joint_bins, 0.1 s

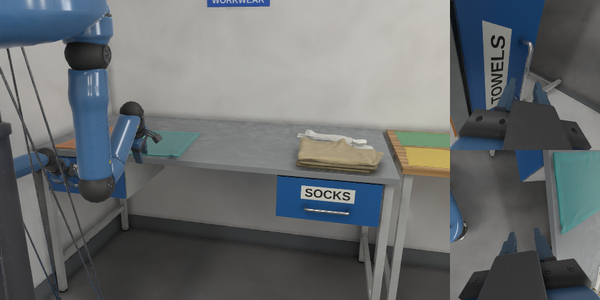R joints -5 -10 135 6 -95 -85, 445 -162 839, 50 14 -86, 87 0 50, 38. L joints -2 -10 98 -2 -43 -87, 526 206 670, 71 0 -71, -71 0 -71, 38. Torso joints 577. Base. Camera -899 -855 1319, 92 25 -30, 26 -97 0

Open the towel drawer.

128 128 128 128 128 128 104 128 130 124 128 130 128 92 128 128 128 128
